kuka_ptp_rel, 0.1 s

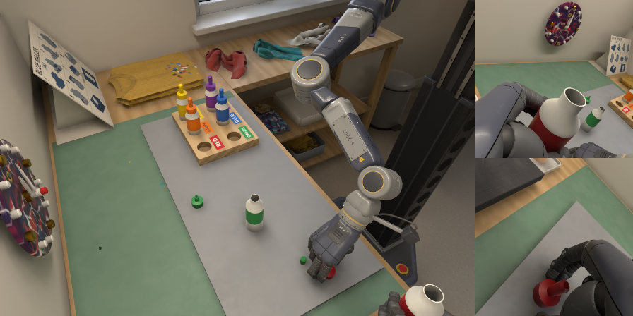R joints -25 65 -89 53 31 -67 83, 475 213 25, -1 0 -100, 98 18 -1, 40, tips 15 20 124, 24 75 125, 6 74 125, -10 40 66, -22 39 60. L joints 47 63 -9 39 78 -112 -17, 523 374 260, -30 -82 -50, -94 34 0, 18, tips 15 -28 123, 23 -58 124, 6 -63 124, -11 -44 56, -22 -42 51. Torso joints 630. Base. Camera 804 423 731, -31 -63 -71, -89 45 -1

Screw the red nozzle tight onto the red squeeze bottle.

R: GRIP(31.8)
R: SET_middle({middle_x 0.0, middle_y -1.1, middle_z 0.0})
L: PTP_REL {A1 -0.01, A2 -0.02, A3 0.00, A4 0.05, A5 0.00, A6 0.00, A7 0.03}
L: GRIP(3.4)
